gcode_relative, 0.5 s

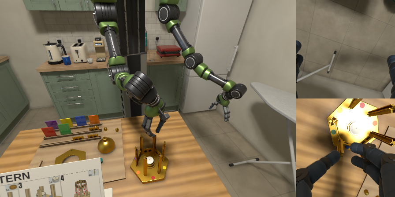R 687 -207 1038, 12 -5 -99, 14 -99 7, 15, tips 0 -17 146, 12 15 147, -12 15 146. L 568 400 838, 0 0 -100, -100 0 0, 126, tips 0 75 145, 12 -74 147, -12 -74 147. Base. Camera 1056 -428 1484, -75 38 -54, 45 89 1

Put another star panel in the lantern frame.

T1 G91 G1 X-107.7 Y-85.0 Z-19.6 A4.5 B6.6 C-38.3 S15.3
T2 G91 G1 X-0.5 Y-0.6 Z0.6
